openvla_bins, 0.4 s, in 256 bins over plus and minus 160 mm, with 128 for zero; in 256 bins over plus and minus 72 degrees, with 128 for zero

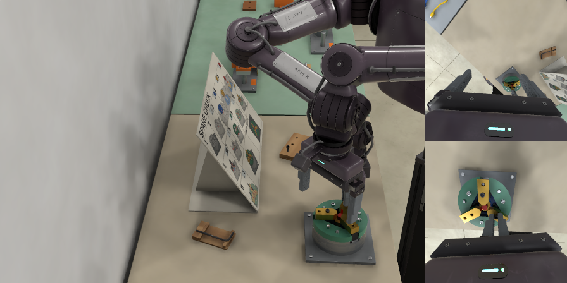R 335 143 1507, 6 79 61, -4 -60 80, 8. L 218 111 1143, 6 79 61, -63 -45 64, 110. Base. Camera 1161, -5 -79 -61

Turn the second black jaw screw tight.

128 128 128 132 192 177 0 128 128 128 128 128 128 255 128 128 128
